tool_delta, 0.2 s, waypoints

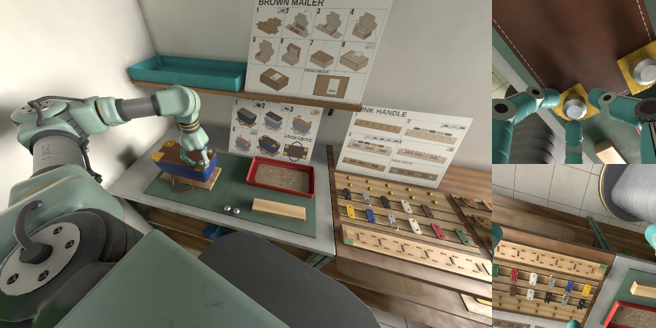R 456 288 7, 0 100 0, -86 0 50, 142, tips 0 -82 147, 71 41 146, -71 41 146. L -174 447 439, 1 100 0, 29 0 96, 33, tips 0 25 146, 21 -12 146, -21 -12 146. Base. Camera 1405, 0 72 69, 100 0 0

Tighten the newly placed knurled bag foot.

R500500500t500500500i500500500m500500500 L500500500500501423501t500499500i500501500m500501500 B500500500
